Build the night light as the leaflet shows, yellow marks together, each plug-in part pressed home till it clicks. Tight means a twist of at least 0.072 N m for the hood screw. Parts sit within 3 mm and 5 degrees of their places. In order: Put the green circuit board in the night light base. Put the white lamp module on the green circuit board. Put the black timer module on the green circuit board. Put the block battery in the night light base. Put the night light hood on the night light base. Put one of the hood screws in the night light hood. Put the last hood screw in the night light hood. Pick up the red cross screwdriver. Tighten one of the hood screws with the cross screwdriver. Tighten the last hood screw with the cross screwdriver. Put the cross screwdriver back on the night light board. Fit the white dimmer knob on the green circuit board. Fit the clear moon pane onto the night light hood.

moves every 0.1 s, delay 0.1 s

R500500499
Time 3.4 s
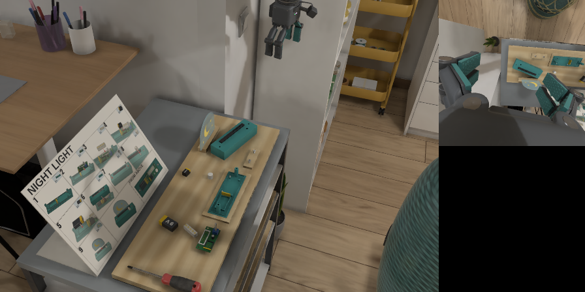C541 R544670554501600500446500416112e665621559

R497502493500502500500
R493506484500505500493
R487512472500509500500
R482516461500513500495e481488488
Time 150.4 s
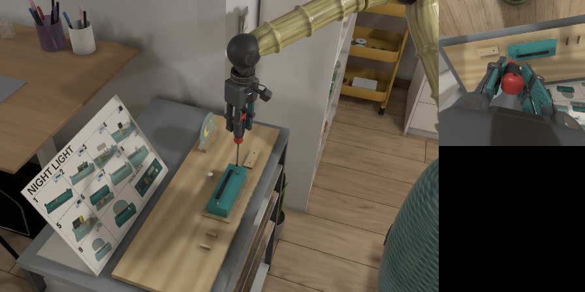C541 R511699497498600499421498438031e622611538

R500503500500552498500e499476465
R501501501500533499500
R501497500501509499500
R501495501500484499500
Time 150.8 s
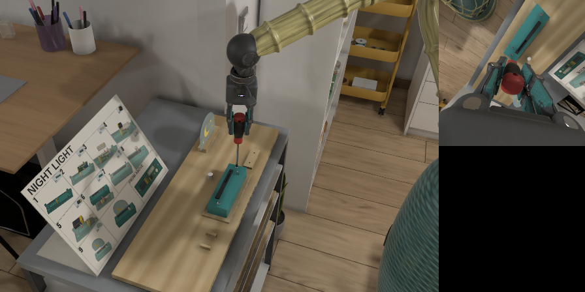C541 R511699497498600499400498504031e623602526

R501495500500466499500e498517525
R499498500499453499500e496525533
R498500500500445499500e494528533
R499500500500443500500
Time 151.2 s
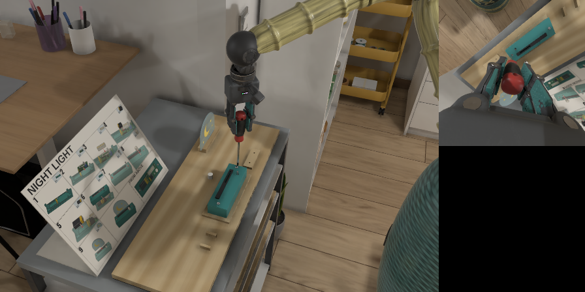C541 R511697497500600498408499461031e622607534

R500500499500443500500e494527527
R500500500500444500500
R499501501500444500500e492526522
R499500498501443500500e491526521
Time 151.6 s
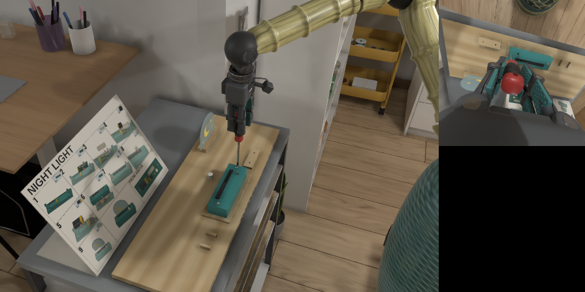C541 R511697497501600499469499405031e619619545

R499500498501443500500
R500500500500444500500e492523516
R500500500500446500500e493524516
R500500500500446500500
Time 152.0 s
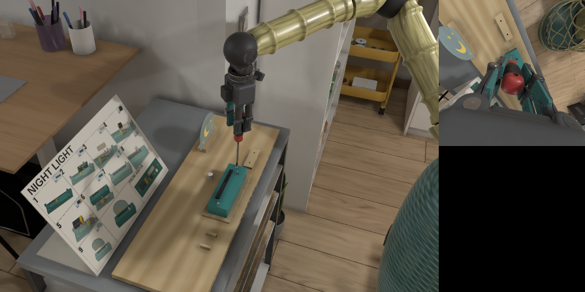C541 R511697497502600500552500414031e616629554

R500500497501446500500e493521511
R500500497501446500500
R501501498501446500500e494521511
R501500500500446500500
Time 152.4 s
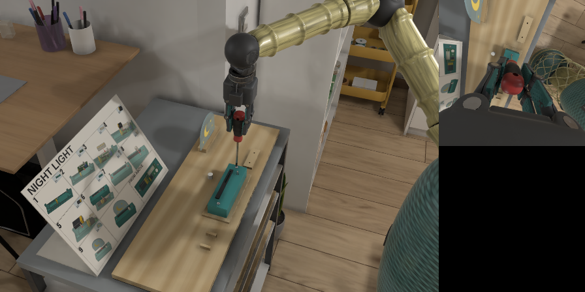C541 R511697496500600502598500479031e613638559

R501500500500446500500e495520510
R499500498501446499500
R499501498501446499500e494519508
R501500500500447500500
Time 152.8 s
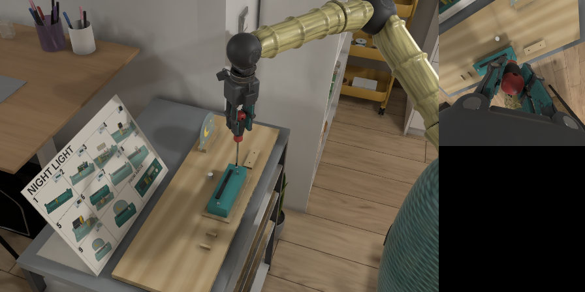C541 R511697496499600502583500556031e611647563

R502500501500448500500e496520508
R501500501500452500500
R499500500500463500500e496513504
R500500499500481500500
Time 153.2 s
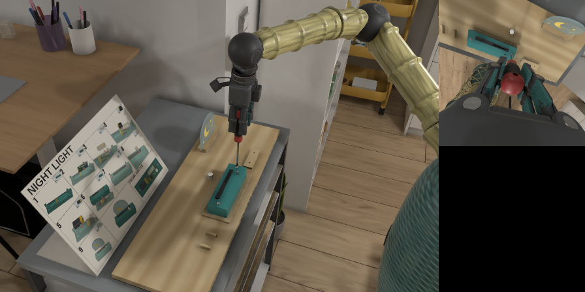C541 R511698496498600500520500598031e609655566

hold
hold
hold
R500504500
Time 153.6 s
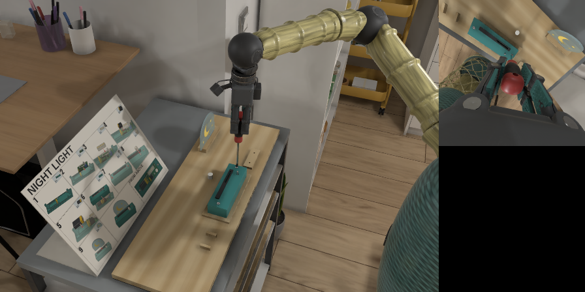C541 R511698496498600500503500600031e609656567

R500507498501503500500
R500506499500520499500e499497498
R499504500498540498500e500492496
R500504500498550499500e503488495
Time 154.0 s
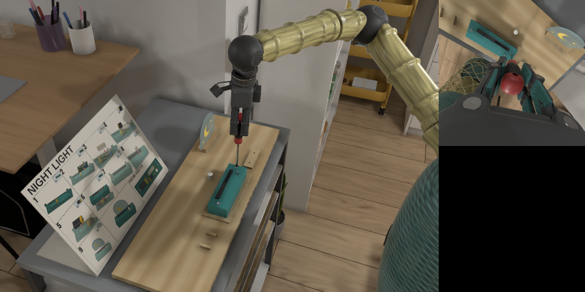C541 R511699496498600502516499599031e609655566

R499504500498553499500e504485494
R499504499499554499500e504484494
R498504500499555499500e505482493
R500504500499555500500e506482493
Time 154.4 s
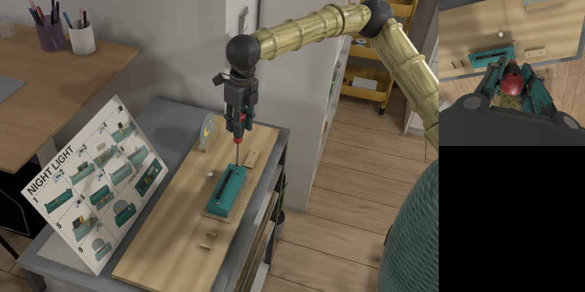C541 R511699496500600500580500560031e611649564

R500504500500555500500e506483493
R500504500500555500500e505482491
R500504500500555500500e505480489
R501504500500554500500e505479488
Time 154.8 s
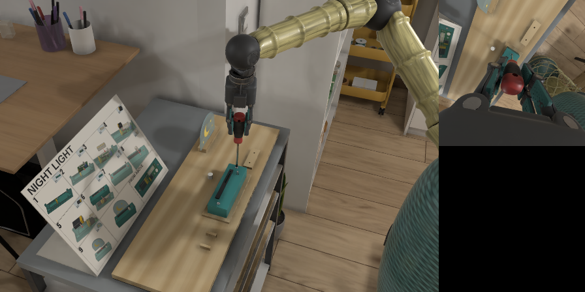C541 R511699496500600500598500483031e613641561

R499504501500554499500e505479487
R500504501500555499500e504479486
R500504501500556499500e505477485
R501504501500557499500e505476483
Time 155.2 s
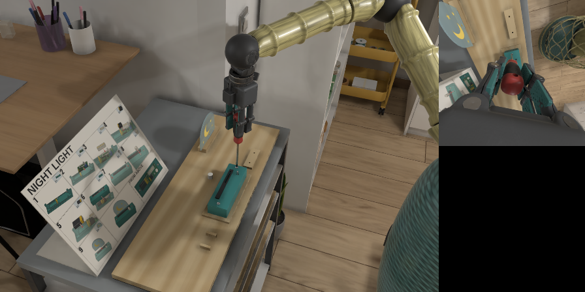C541 R510699497500600499555499417031e616632556

R501504500500557499500e505475481
R501504499501557499500e504474479
R501504498501557499500e504474476
R501504500500557499500e504474474
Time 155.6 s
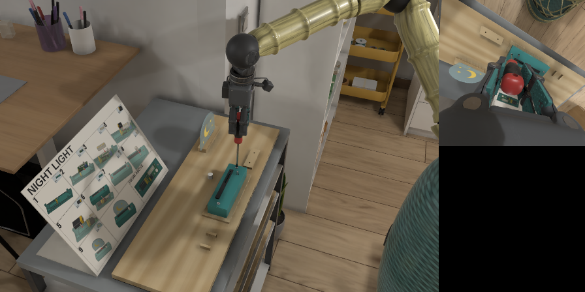C541 R511699497499600499475499403031e619621548

R501504501499558499500e503473472
R501504501499560499500e502472469
R500504500500557498500e501473466
R500503499501552498500e499475465
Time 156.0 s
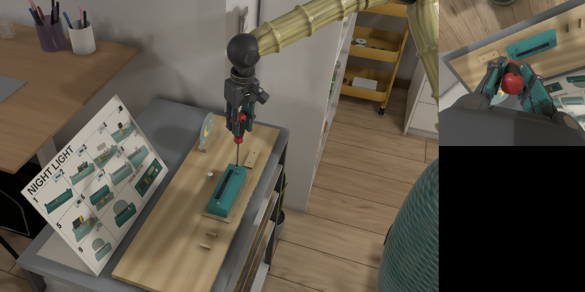C541 R511699497499600498410498457031e622610537

R500501500501533498500
R502497500501509499500
R501495501500485499500
R501495501499466499500e498517524
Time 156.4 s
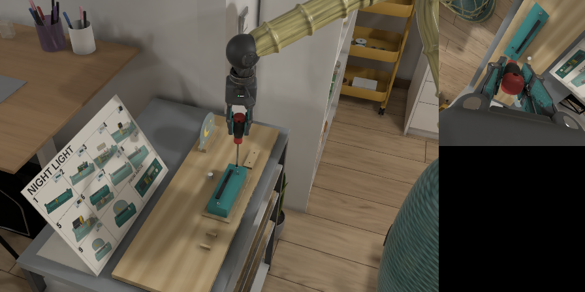C541 R511699497499600499400499503031e623603528

R499498500499453499500e496525532
R500500500500446500500e495528532
R500500500500443500500
R500499500500443500500e493527525
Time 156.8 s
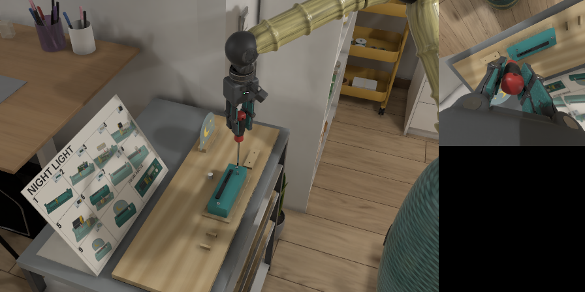C541 R511698497501600498419500442031e621612539

R499500500500443500500e491527523
R499501498501444500500e491526521
R500500498501444500500
R501500498501443500500e492523516
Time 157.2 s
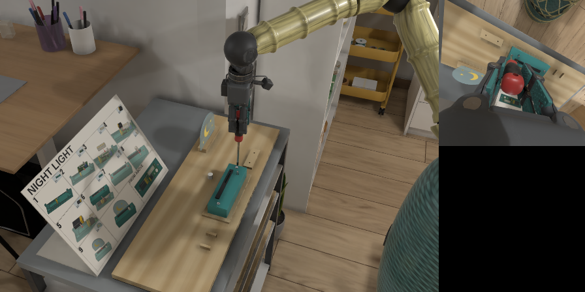C541 R511698497501600499491500400031e618624550

R499500499500444499500
R499501500500445499500e492523514
R500500500500446500500
R500500498501446500500e494521512
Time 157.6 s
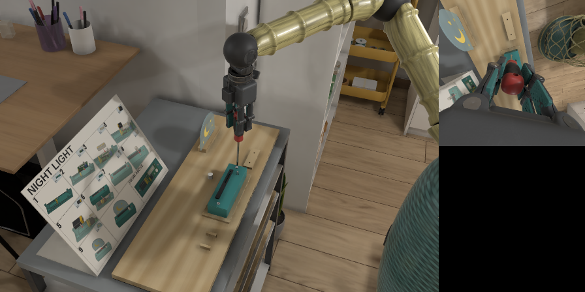C541 R511698497502600501568499427031e615633556

R501500498501446500500
R499501500500446499500e494521510
R499500499500447499500e494521510
R501500500500447500500
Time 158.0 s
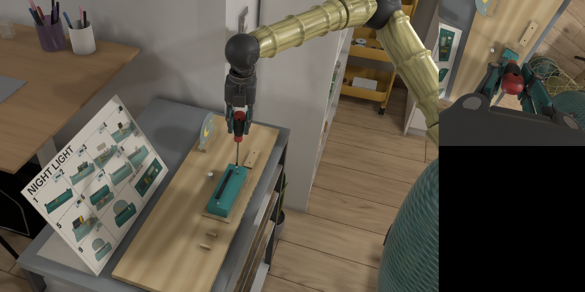C541 R511698496500600502600500499031e612642561

R501500498501446500500e496519509
R502500498501446500500
R500501500500446500500e496519508
R499499500500448499500e495519507
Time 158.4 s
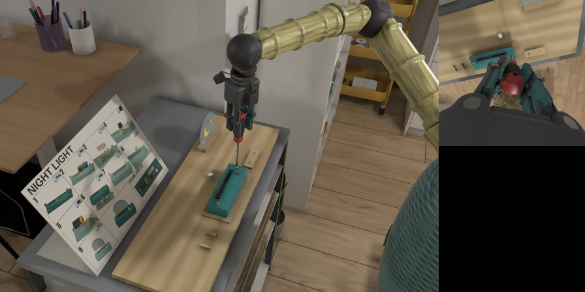C541 R511698496499600502570499572031e610650564

R501500501500452500500
R501500500500463500500e496513504
R501499500500481500500
R499500499
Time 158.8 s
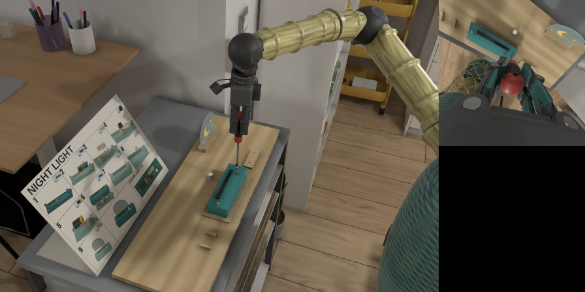C541 R511698496498600500508500600031e609657567

hold
hold
hold
R500504499501500500500
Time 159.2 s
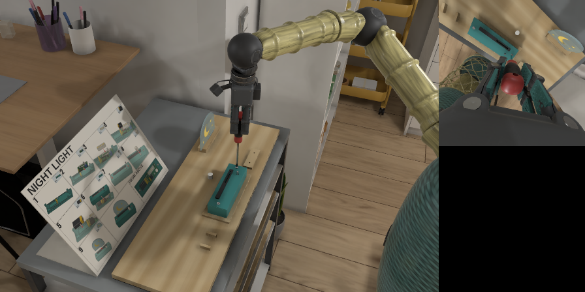C541 R511698496498600500503500600031e608658567

R500508498501502500500
R499506499500512499500
R498504499499525498500e500496498
R500504500498538499500e501493497
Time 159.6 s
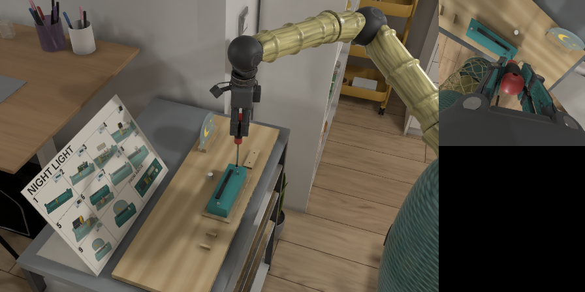C541 R511699496498600501510499599031e608657567

R499504501498548499500e505488497
R500504499499553500500e506485496
R500504499499554500500e505485494
R500504500499554500500e505484494
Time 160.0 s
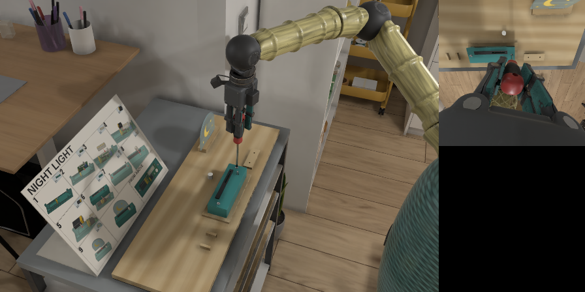C541 R511699496499600501569500572031e610651565

R500504500499554500500e505484493
R500504500499553500500e505483492
R500504499500553500500e505481491
R498504500500554499500e505481491
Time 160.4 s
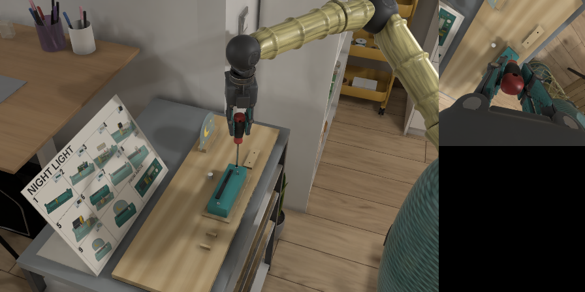C541 R511699496499600500600501501031e613644562

R499504501499554499500e505480489
R500504500500554500500e506480489
R501504501500555500500e506479488
R501504500500556500500e506477486
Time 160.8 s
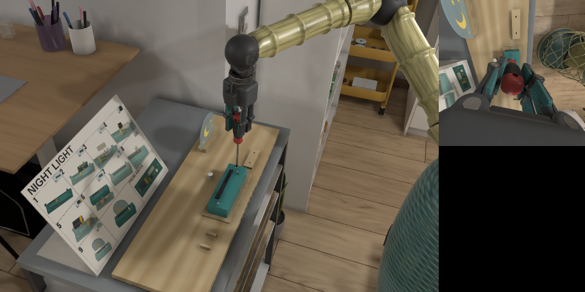C541 R511699496500600500570500429031e615635558

R500504500500556499500e505477484
R500504500500556499500e504476482
R500504500500556499500e505475480
R501503500500557499500e505474478
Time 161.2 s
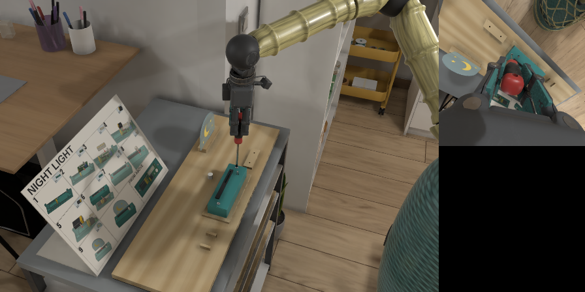C541 R511699497499600499494499400031e618625551

R501503500500558499500
R501503499500558499500e504473473
R501503498501550499500
R501503499501538499500e500482479
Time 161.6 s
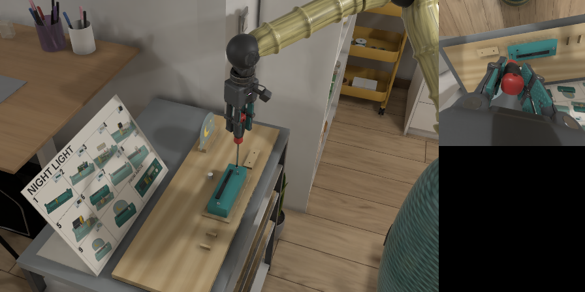C541 R511699497499600499421499439031e621614541

R500503500500523499500
hold
R501503501500502499500
hold
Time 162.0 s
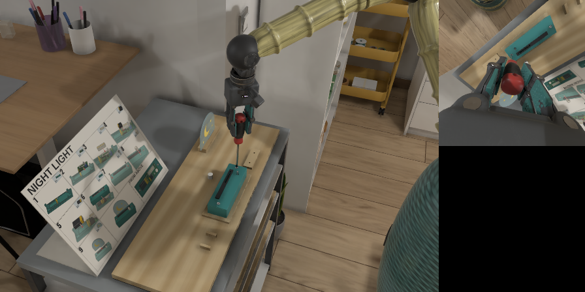C541 R511699497499600500404499471031e622609536

R501503499501501499500
R501503501500509499500
R499503500500521498500
R499503500500536498500e497484476
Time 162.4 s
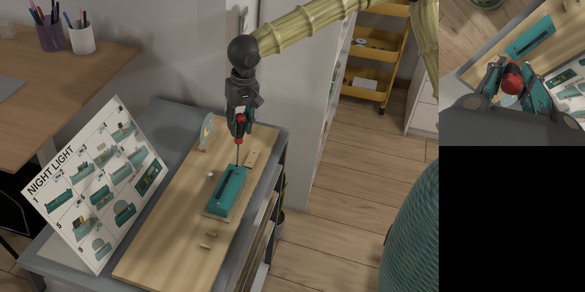C541 R511699497498600500403498477031e622608535

R501503498501549499500e498478467
R501503498501548499500
R501503500500538499500
R501503500500523499500
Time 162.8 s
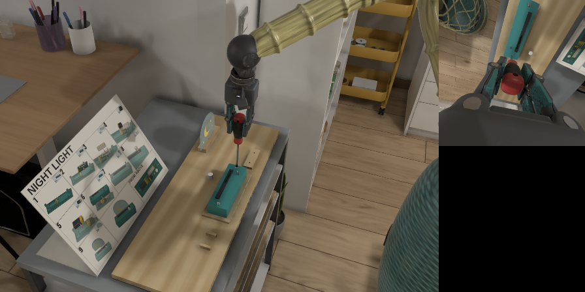C541 R511699496498600500407498537031e622600523

hold
hold
R500503501500501498500
Re496503502
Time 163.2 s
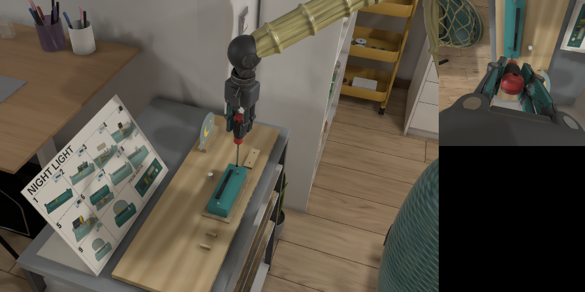C541 R511699496498600500416498555031e623597518

R500503500
hold
R501500500500498499500
R501496500500493499500
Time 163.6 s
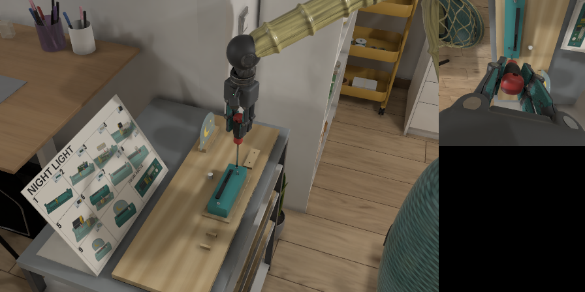C541 R511699496499600500417499555031e622597519

R501495500500481499500e501508515
R501495500499467500500e501516528
R499498501499454500500e500523536
R499500500500445500500e497527538
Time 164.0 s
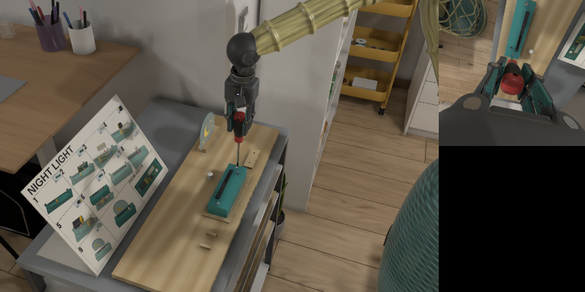C541 R511698496499600499404499529031e623601525

R500501500500442500500
R500500500500441500500e494529532
R499500499501446499500e493528528
R499501499501452499500
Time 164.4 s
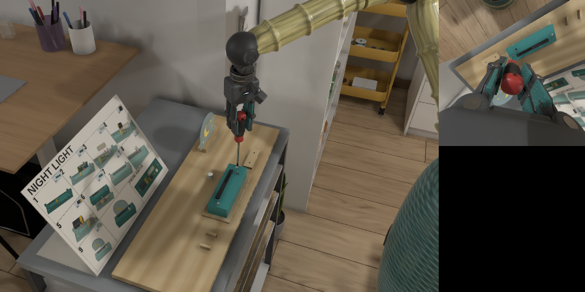C541 R511698497500600499415499447031e621613540

R500501500500468500500
R500499499500487500500
hold
hold
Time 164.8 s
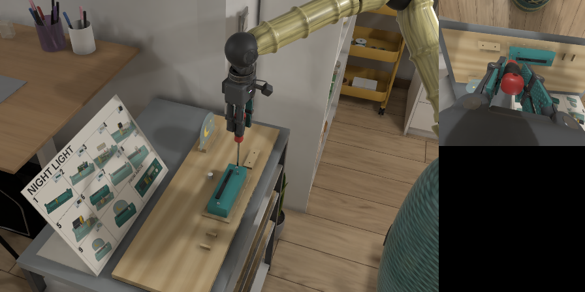C541 R511698497501600499449500414031e619619546

hold
hold
hold
R499501500
R500502500500500501500
